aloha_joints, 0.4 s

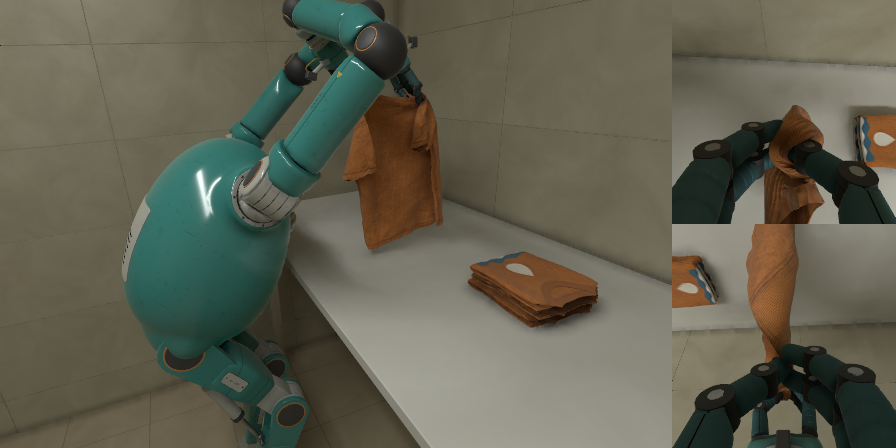R joints 164 59 -64 109 109 -111 -1, 370 -66 456, 63 0 -78, 0 100 -1, 0, tips 0 -3 146, 12 6 147, -12 4 147. L joints 163 32 -85 67 -80 95 -22, 531 -70 434, 58 1 -82, 0 -100 -1, 0, tips 0 6 146, 12 -6 147, -12 -5 147. Torso joints 375. Base. Camera -102 -993 490, 36 87 -34, 91 -40 -5
[2.850, 0.563, -1.476, 1.169, -1.392, 1.662, -0.378, 0.00, 0.000, 0.006, 0.146, 0.012, -0.006, 0.147, -0.012, -0.005, 0.147, 2.870, 1.022, -1.111, 1.903, 1.898, -1.932, -0.012, 0.00, 0.000, -0.003, 0.146, 0.012, 0.006, 0.147, -0.012, 0.004, 0.147, 0.375, 0.000, 0.000, 0.000]

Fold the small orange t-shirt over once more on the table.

[2.860, 0.450, -1.476, 1.055, -1.407, 1.657, -0.377, 0.00, 0.000, -0.021, 0.129, 0.012, 0.016, 0.136, -0.012, 0.015, 0.135, 2.854, 1.121, -1.076, 1.977, 1.908, -1.949, -0.033, 0.00, 0.000, 0.023, 0.129, 0.012, -0.015, 0.136, -0.012, -0.016, 0.136, 0.375, 0.000, 0.000, 0.000]
